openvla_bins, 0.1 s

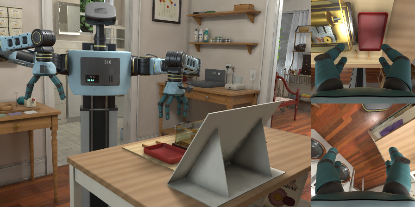R -430 -31 1202, -3 98 18, 99 0 16, 112, tips 19 -66 131, 19 66 131, -19 66 131, -19 -66 131. L 72 43 1247, -4 98 18, -75 9 -65, 81, tips 19 48 131, 19 -49 131, -19 -49 131, -19 49 131. Base. Camera 435, 3 -98 -18

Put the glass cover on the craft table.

128 128 128 128 128 128 255 128 128 128 128 128 128 128 128 128 128 128 128 135 128 130 129 92 121 140 128 125 128 128 131 128 128 131 128 128 125 128 128 128 128
